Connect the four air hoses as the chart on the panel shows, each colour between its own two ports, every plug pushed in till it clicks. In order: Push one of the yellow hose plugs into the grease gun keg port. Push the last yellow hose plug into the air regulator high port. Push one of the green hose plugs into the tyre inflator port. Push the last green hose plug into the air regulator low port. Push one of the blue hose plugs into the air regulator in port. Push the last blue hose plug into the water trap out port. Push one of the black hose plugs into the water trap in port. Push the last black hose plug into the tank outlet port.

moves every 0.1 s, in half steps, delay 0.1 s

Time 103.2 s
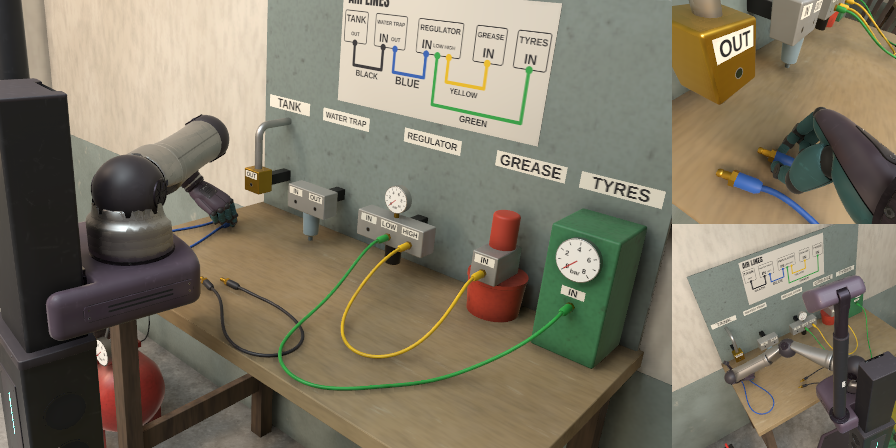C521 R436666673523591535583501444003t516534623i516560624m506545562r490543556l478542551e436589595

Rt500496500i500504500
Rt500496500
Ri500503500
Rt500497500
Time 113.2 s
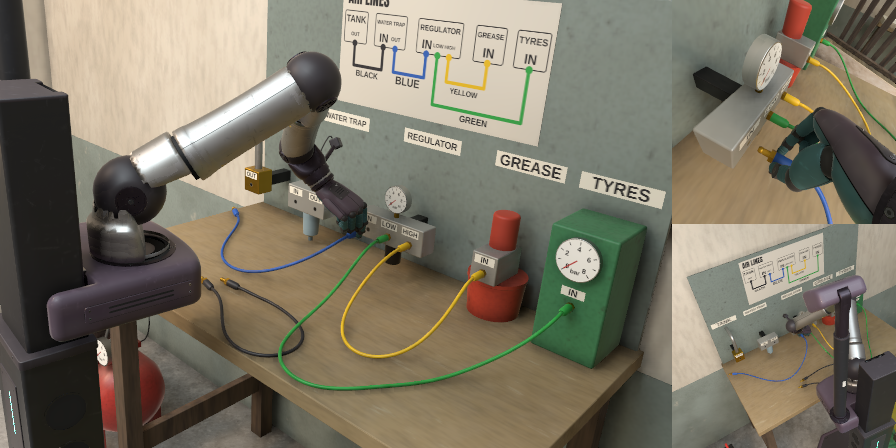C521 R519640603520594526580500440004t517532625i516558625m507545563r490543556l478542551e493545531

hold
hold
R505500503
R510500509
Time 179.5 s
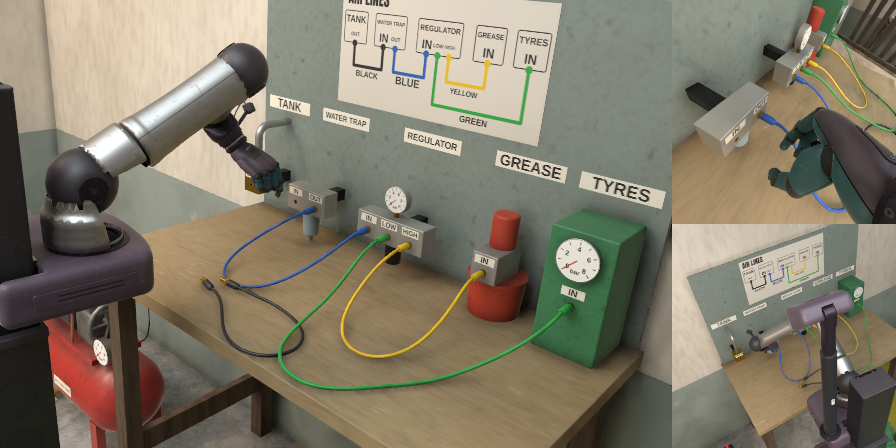C521 R461630642520593531584500445016t516525624i515568625m507543574r490540566l478539559e453547564

B469547500
B472541500
B476533500
B483524500
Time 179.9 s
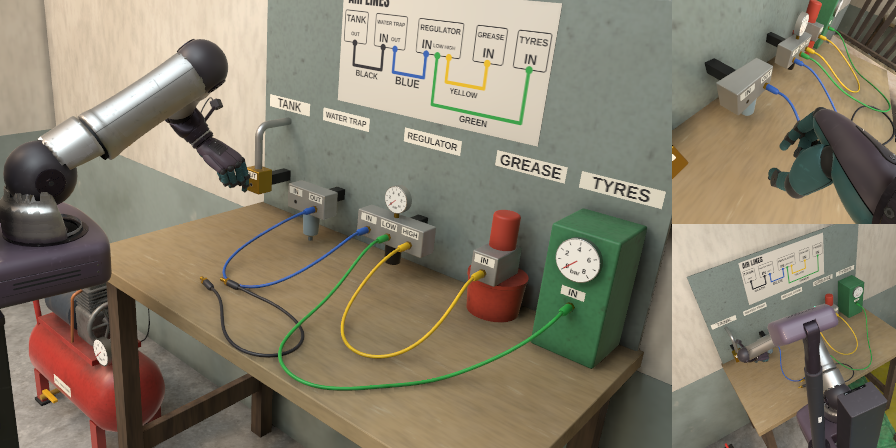C521 R443630648520593531584500445016t516525624i515568625m507544574r490540566l478539559e435546569

B492512500
hold
hold
hold
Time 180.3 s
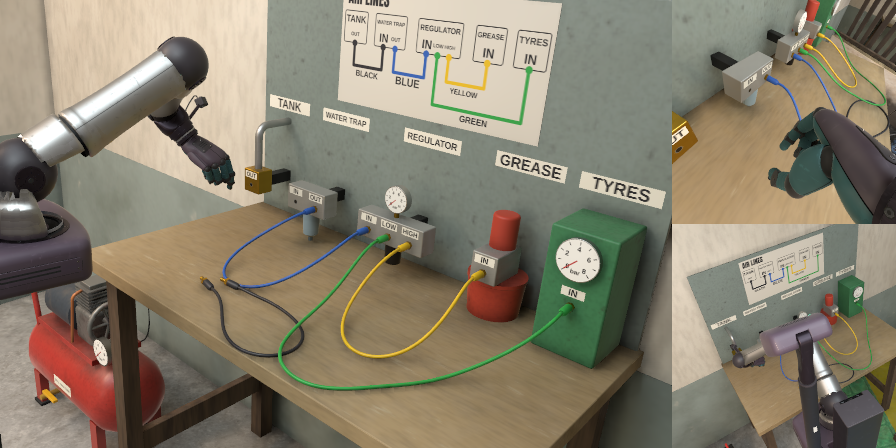C521 R437630649520593531584500445016t516525624i515568625m507544574r490540566l478539559e427546572

hold
hold
hold
hold
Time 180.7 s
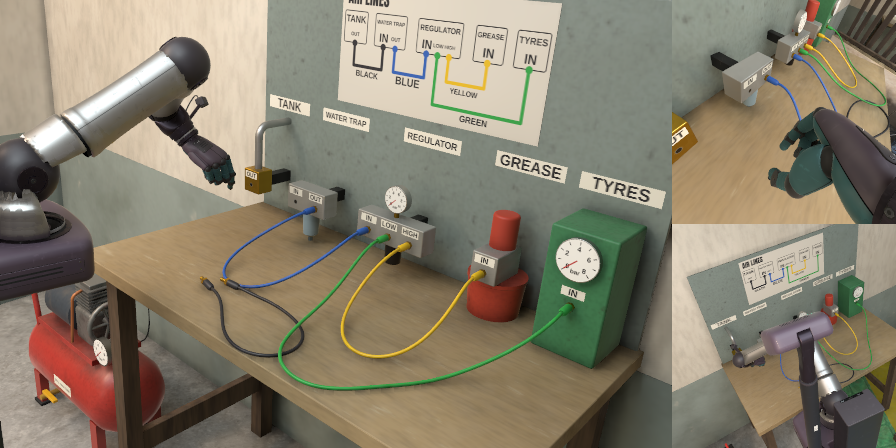C521 R437630649520593531584500445016t516525624i515568625m507544574r490540566l478539559e427546572

R505504472500490500500t499504500i500495500
R513506441500478498500
R525510403502460499500t500504500i501494500
R531512378502444499500t500504500i501494500
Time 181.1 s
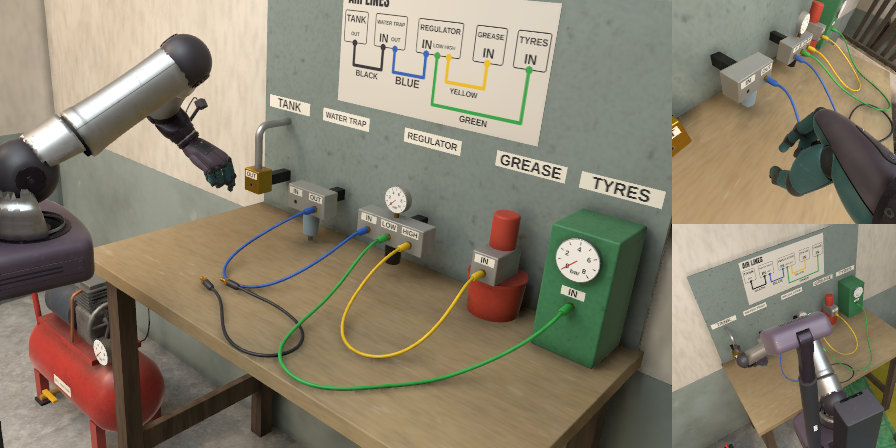C521 R438631645519593533587500451010t515529624i515564626m507544574r490540566l478539559e429545568

R535514362502432500500t500504500i501494500e535444315
R534516360502424500500t500504500i500494500e525452298
R531516361502420500500t500504500i500496500e508462290
R528516367502418500500t500504500e492472289
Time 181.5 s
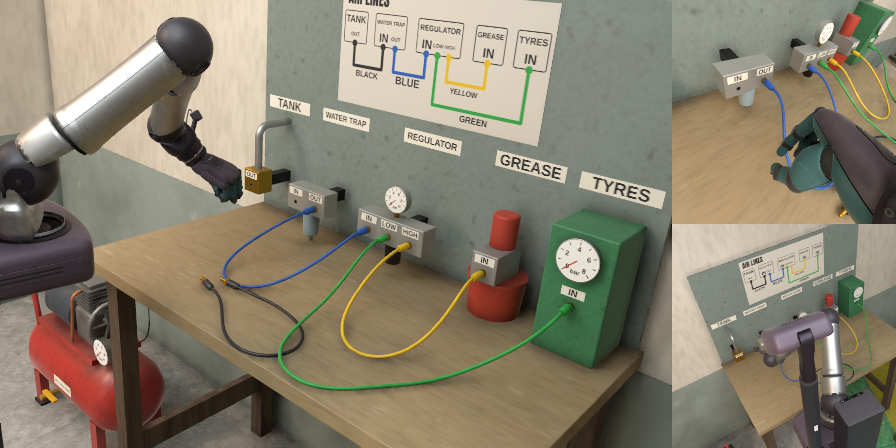C521 R445633621503592539600500491001t515534624i516557626m507544574r490540566l478539559e434533535

R527518371502418500500t500504500
R527522377504418501500t500503499i501495498
R527532385504418501500t500502500i500500499
R525546393504420501500i500501500
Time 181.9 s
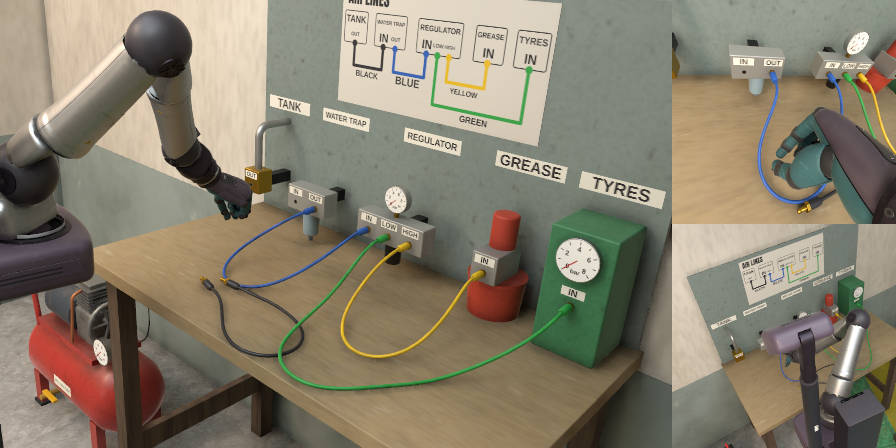C521 R450636602485592537594500535000t515538624i517553624m507544574r490540566l478539559e430531505

R524562407504424501500
R521576419504430501500
R517588432504438501500
R512594443502446500500
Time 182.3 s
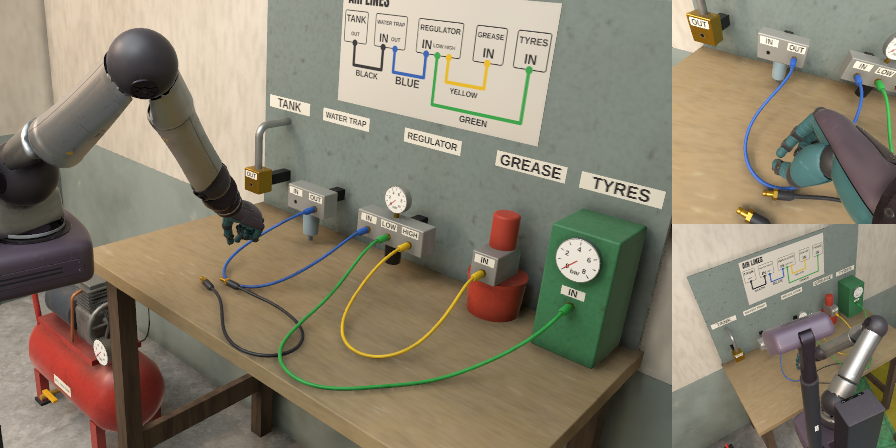C521 R453645590473591531575500566000t515538624i516556625m507544574r490540566l478539559e429535494

R507588454502458500500
R504572466500468500500
R502548478500480500500
hold
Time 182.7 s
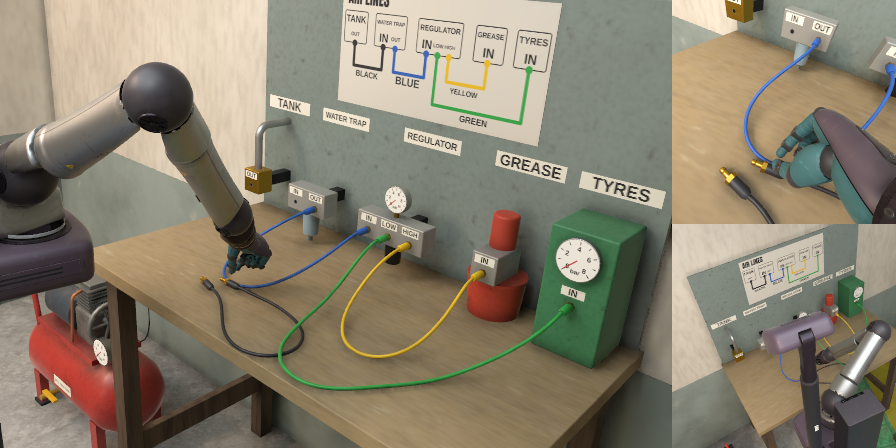C521 R454658582466591525558500582000t515538624i516556625m507544574r490540566l478539559e435546490

hold
hold
hold
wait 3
R497502503
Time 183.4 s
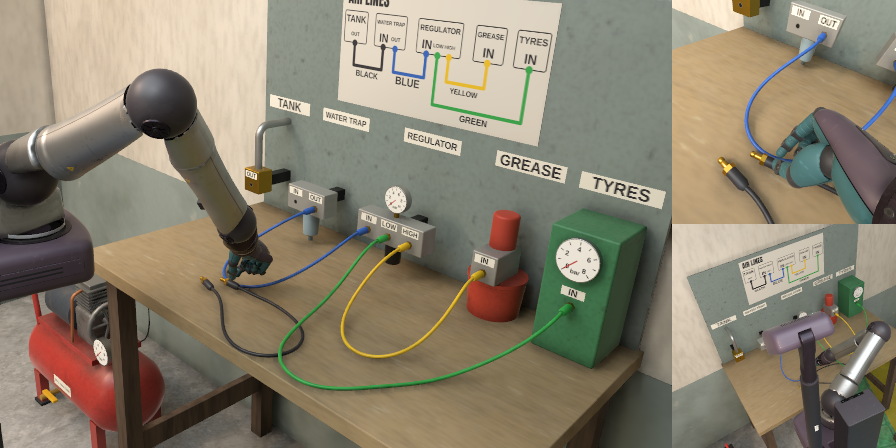C521 R455660581465591524556500583000t515538624i516556625m507544574r490540566l478539559e437549490

hold
R495502503
hold
hold
R493506504500502500500t500490500i499510500
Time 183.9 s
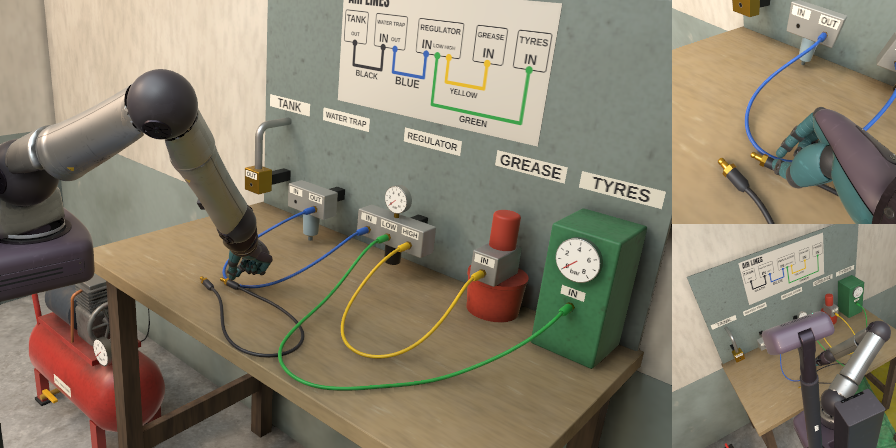C521 R454660582465591524556500583000t515538624i516556625m507544574r490540566l478539559e437549490

R490512506
R488518507500504500500i499508500
R486520507500504500500
R483518502500502500500
